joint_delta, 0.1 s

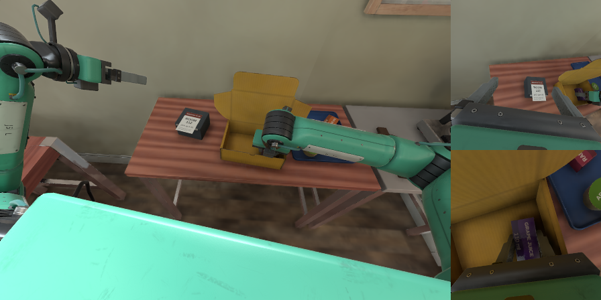R joints 70 28 -84 118 -129 97 93, 514 -61 17, 35 -5 -94, -12 -99 1, 42. L joints 18 58 17 135 -107 87 25, 496 366 265, 74 -29 -61, -28 -95 12, 110. Torso joints 438. Base. Camera 125 16 533, 57 12 -81, 20 -98 0

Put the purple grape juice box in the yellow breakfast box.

R500500499500500500499515 L501500500500500500500500 B500500500
